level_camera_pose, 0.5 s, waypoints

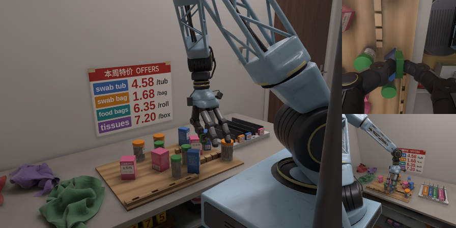R 111 345 898, 3 100 -7, 53 -7 -84, 5, tips 0 -15 174, 30 96 176, 0 13 177, -30 96 176. Camera 499, -1 28 96, 100 4 0
R528586475503600493553493416005t500500500i500500500m500500500r500500500

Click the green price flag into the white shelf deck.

R550586495504600493553492416000t500528484m500456471r500498501
